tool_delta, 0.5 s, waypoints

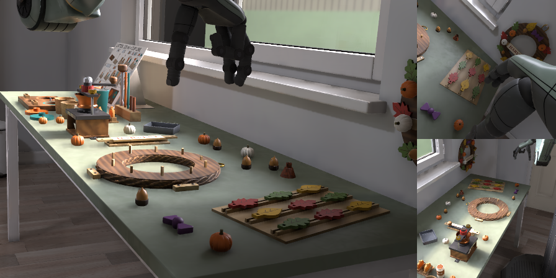R 0 84 930, 0 100 0, 79 0 61, 107, tips 20 -7 149, 30 117 150, 8 120 150, -13 48 80. Base. Camera 380, 1 20 98, 100 -5 0

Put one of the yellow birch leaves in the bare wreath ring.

R518570597500499569461t500521500i500479500m500479500r500500500
